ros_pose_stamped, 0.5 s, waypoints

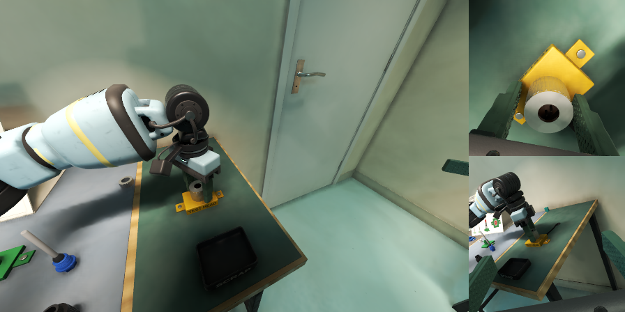R 401 -335 187, 57 82 -7, 80 -57 -19, 110. L 547 71 38, -1 2 -100, 64 77 1, 52. Base. Camera 267 -4 330, 83 -4 -56, -5 -100 0
right_pose: {position: {x: 0.4008, y: -0.3353, z: 0.1867}, orientation: {x: -0.677, y: -0.276, z: -0.571, w: 0.372}}
right_gripper: {position: 0.1100}
left_pose: {position: {x: 0.5467, y: 0.0712, z: 0.0383}, orientation: {x: -0.337, y: -0.941, z: -0.006, w: 0.006}}
left_gripper: {position: 0.0519}
base: {forward: 0.0000, left: 0.0000, turn_left: 0.000}

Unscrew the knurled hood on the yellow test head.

right_pose: {position: {x: 0.4008, y: -0.3353, z: 0.1868}, orientation: {x: -0.677, y: -0.276, z: -0.572, w: 0.372}}
left_pose: {position: {x: 0.5468, y: 0.0712, z: 0.0383}, orientation: {x: -0.131, y: -0.991, z: -0.006, w: 0.007}}
left_gripper: {position: 0.0004}
base: {forward: -0.0001, left: -0.0001, turn_left: 0.000}
